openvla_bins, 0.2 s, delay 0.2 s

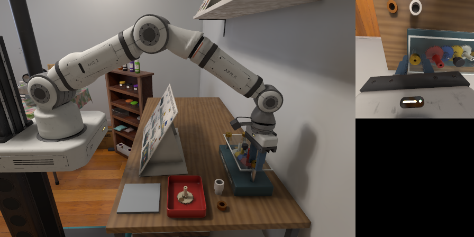R 258 147 690, -1 92 40, -16 -39 91, 33. Base. Camera 1324, 1 -92 -39

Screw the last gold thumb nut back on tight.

128 128 128 128 45 93 96 128 128 128
